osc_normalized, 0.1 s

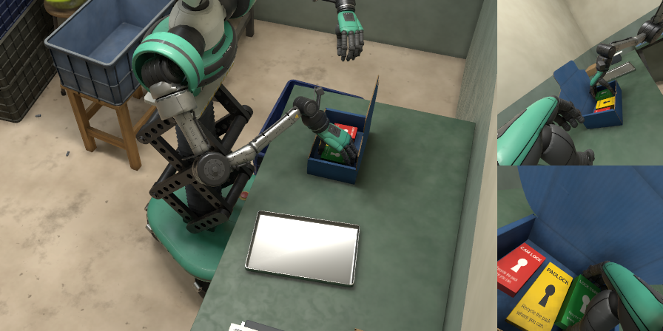R 487 -44 892, 0 -1 -100, 100 9 0, 82, tips 14 -2 125, 21 94 126, 4 95 125, -12 93 122, -27 93 108. L 396 271 1016, 10 -43 -90, -50 76 -42, 45, tips 15 -17 124, 21 -77 125, 4 -77 125, -12 -77 121, -28 -79 109. Base. Camera 776 -1335 2409, -27 58 -77, 92 39 -3

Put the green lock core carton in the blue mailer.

[0.000, -0.001, -0.034, 0.000, 0.000, 0.000, -0.39, 0.000, 0.000, 0.000, 0.000, 0.000, 0.000, 0.000, 0.000, 0.000, 0.000, 0.000, 0.000, 0.000, 0.000, 0.000, 0.000, 0.000, 0.000, 0.000, 0.000, 0.000, 0.06, 0.000, 0.000, 0.000, 0.000, 0.000, 0.000, 0.000, 0.000, 0.000, 0.000, 0.000, 0.000, 0.000, 0.000, 0.000, 0.000, 0.000, 0.000]
